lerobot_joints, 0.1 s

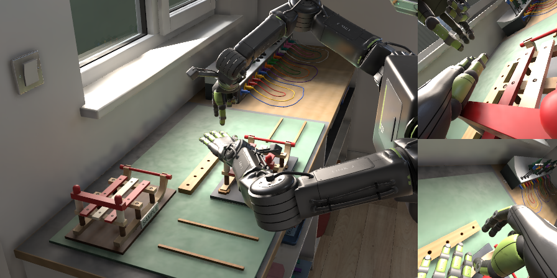R joints 119 32 -124 97 -95 95 -48, 512 -260 185, 0 0 -100, 26 -96 0, 46, tips 15 16 124, 24 77 125, 6 77 125, -10 41 66, -22 39 59. L joints 75 14 -97 89 39 -19 40, 490 -168 76, 20 -40 -89, -38 81 -45, 29, tips 56 -104 75, 27 -143 97, 4 -153 102, -17 -145 98, -40 -123 85. Torso joints 329. Base. Camera 352 996 763, 14 -88 -46, -99 -14 -2
{"right_j1.pos": 118.7, "right_j2.pos": 32.5, "right_j3.pos": -124.3, "right_j4.pos": 97.0, "right_j5.pos": -95.5, "right_j6.pos": 94.8, "right_j7.pos": -48.3, "right_grip.pos": 47, "right_thumb_x.pos": 14.9, "right_thumb_y.pos": 16.5, "right_thumb_z.pos": 124.1, "right_index_x.pos": 23.7, "right_index_y.pos": 77.0, "right_index_z.pos": 125.4, "right_middle_x.pos": 5.9, "right_middle_y.pos": 77.0, "right_middle_z.pos": 125.2, "right_ring_x.pos": -9.7, "right_ring_y.pos": 40.5, "right_ring_z.pos": 65.8, "right_little_x.pos": -21.7, "right_little_y.pos": 38.7, "right_little_z.pos": 59.4, "left_j1.pos": 75.2, "left_j2.pos": 14.0, "left_j3.pos": -97.4, "left_j4.pos": 88.7, "left_j5.pos": 38.9, "left_j6.pos": -19.3, "left_j7.pos": 40.3, "left_grip.pos": 30, "left_thumb_x.pos": 55.8, "left_thumb_y.pos": -103.8, "left_thumb_z.pos": 74.6, "left_index_x.pos": 26.6, "left_index_y.pos": -143.2, "left_index_z.pos": 96.9, "left_middle_x.pos": 4.1, "left_middle_y.pos": -153.0, "left_middle_z.pos": 102.4, "left_ring_x.pos": -17.5, "left_ring_y.pos": -145.0, "left_ring_z.pos": 97.6, "left_little_x.pos": -39.7, "left_little_y.pos": -122.8, "left_little_z.pos": 85.0, "t1.pos": 329.4, "forward.pos": 0.0, "left.pos": 0.0, "turn_left.pos": 0.0}

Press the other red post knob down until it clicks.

{"right_j1.pos": 118.8, "right_j2.pos": 32.6, "right_j3.pos": -124.3, "right_j4.pos": 97.1, "right_j5.pos": -95.4, "right_j6.pos": 94.9, "right_j7.pos": -48.2, "right_grip.pos": 47, "right_thumb_x.pos": 15.4, "right_thumb_y.pos": 16.8, "right_thumb_z.pos": 124.2, "right_index_x.pos": 23.7, "right_index_y.pos": 77.1, "right_index_z.pos": 125.4, "right_middle_x.pos": 5.9, "right_middle_y.pos": 77.0, "right_middle_z.pos": 125.2, "right_ring_x.pos": -9.7, "right_ring_y.pos": 40.5, "right_ring_z.pos": 66.0, "right_little_x.pos": -21.6, "right_little_y.pos": 38.7, "right_little_z.pos": 59.4, "left_j1.pos": 74.4, "left_j2.pos": 14.7, "left_j3.pos": -95.8, "left_j4.pos": 89.7, "left_j5.pos": 37.9, "left_j6.pos": -19.4, "left_j7.pos": 40.6, "left_grip.pos": 30, "left_thumb_x.pos": 56.8, "left_thumb_y.pos": -103.8, "left_thumb_z.pos": 74.6, "left_index_x.pos": 26.5, "left_index_y.pos": -143.3, "left_index_z.pos": 96.8, "left_middle_x.pos": 4.1, "left_middle_y.pos": -153.1, "left_middle_z.pos": 102.3, "left_ring_x.pos": -17.4, "left_ring_y.pos": -145.0, "left_ring_z.pos": 97.7, "left_little_x.pos": -40.1, "left_little_y.pos": -123.3, "left_little_z.pos": 84.7, "t1.pos": 329.3, "forward.pos": 0.0, "left.pos": 0.0, "turn_left.pos": 0.0}
